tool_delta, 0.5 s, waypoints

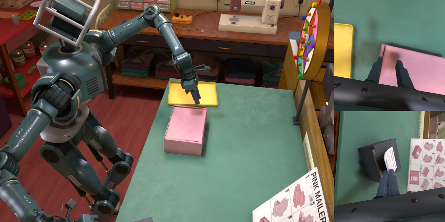R -166 868 537, 79 56 25, 54 -83 17, 0. L 137 846 1217, 34 94 -5, -19 2 -98, 30. Base. Camera 1848, 0 60 80, 100 1 0

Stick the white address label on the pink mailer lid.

R536598478500496502500 L500500500
